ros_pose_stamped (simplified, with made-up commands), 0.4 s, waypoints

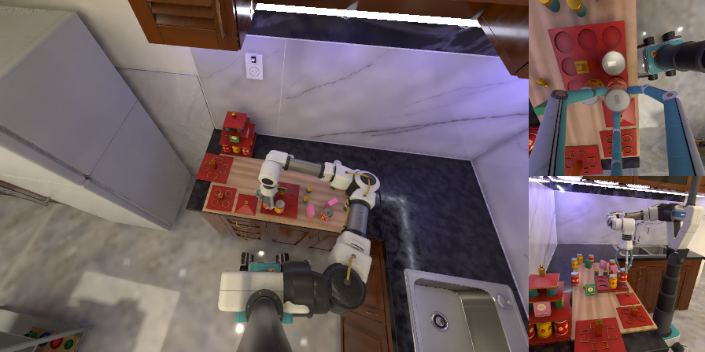R 409 -15 150, 0 0 -100, -73 69 0, 45, tips 0 -27 198, 24 15 199, -28 16 199. Base. Camera 42 -4 1135, 46 1 -89, 2 -100 0
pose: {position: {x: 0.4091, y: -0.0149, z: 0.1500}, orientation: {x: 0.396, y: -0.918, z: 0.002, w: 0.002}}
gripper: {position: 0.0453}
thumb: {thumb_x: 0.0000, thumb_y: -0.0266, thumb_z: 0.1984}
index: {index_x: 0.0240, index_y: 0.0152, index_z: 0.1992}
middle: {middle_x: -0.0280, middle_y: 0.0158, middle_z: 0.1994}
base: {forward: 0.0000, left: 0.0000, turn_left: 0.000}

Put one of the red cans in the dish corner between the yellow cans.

pose: {position: {x: 0.4092, y: -0.0149, z: 0.1260}, orientation: {x: 0.396, y: -0.918, z: 0.000, w: 0.001}}
gripper: {position: 0.0307}
thumb: {thumb_x: 0.0000, thumb_y: -0.0076, thumb_z: 0.1929}
index: {index_x: -0.0021, index_y: 0.0015, index_z: 0.1902}
middle: {middle_x: 0.0000, middle_y: -0.0002, middle_z: 0.1904}
base: {forward: 0.0000, left: -0.0001, turn_left: 0.000}
